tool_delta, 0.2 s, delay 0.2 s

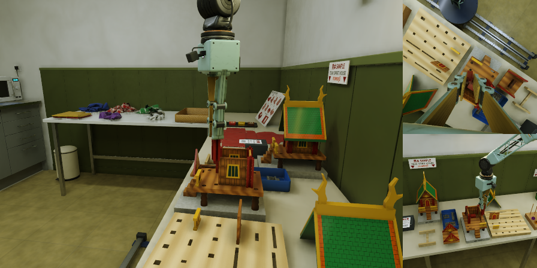R 42 161 724, 0 100 0, -27 0 96, 19. Camera 427, 0 23 97, 100 0 0

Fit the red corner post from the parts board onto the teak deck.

R498504502501500524481
